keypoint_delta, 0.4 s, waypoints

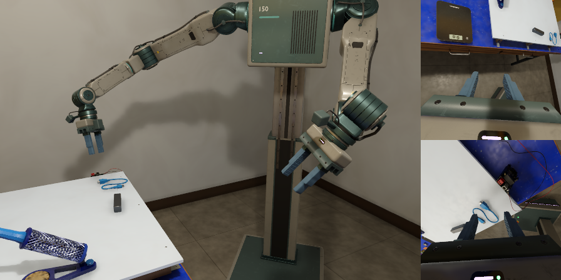R -441 413 1213, 21 94 -27, 24 21 95, 52. L 187 309 696, -62 78 9, -27 -33 90, 50. Camera 524, 0 29 96, 100 1 0

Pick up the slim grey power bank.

R539496430539502520455508513 L475485534471439525414410514
